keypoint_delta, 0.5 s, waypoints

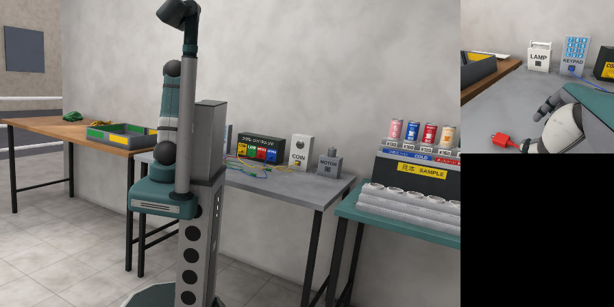R -291 427 1878, -49 78 38, 57 -4 82, 20, tips 15 22 125, 15 71 125, 7 44 74. Base. Camera 1293, 2 22 98, 100 -9 0

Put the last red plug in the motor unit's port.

R460551530485492488487495497t500499500i500500500m500500499 B500500500
